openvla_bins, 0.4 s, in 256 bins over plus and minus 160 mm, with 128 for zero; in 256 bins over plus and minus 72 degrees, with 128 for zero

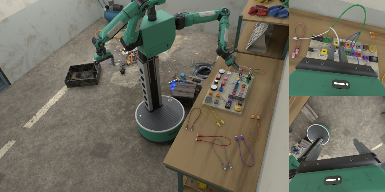R -273 -202 1671, 12 72 68, -85 43 -31, 110. L 783 -230 1975, 70 69 19, -47 65 -60, 15. Base. Camera 1471, -12 -72 -68

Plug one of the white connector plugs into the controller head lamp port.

128 128 128 128 128 128 255 132 168 164 128 128 128 0 128 128 128
